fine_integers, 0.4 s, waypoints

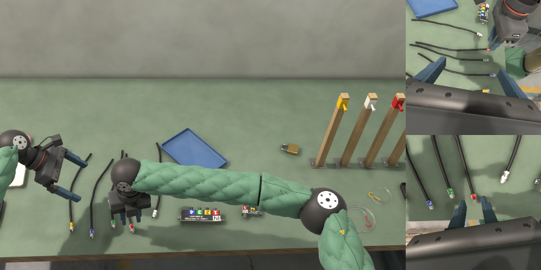R 625 447 869, 0 0 -100, 37 -93 0, 31. L 672 602 956, 9 -74 -67, -99 -12 0, 110. Camera -135 227 2099, 67 3 -74, 12 -99 7
62512,44740,86940,-30816,-5977,51,3099,67183,60221,95615,18469,-16284,8217,11000

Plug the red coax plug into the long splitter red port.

62552,44770,83254,-30770,-6526,-74,2299,67198,60210,95608,18470,-16282,8214,11000
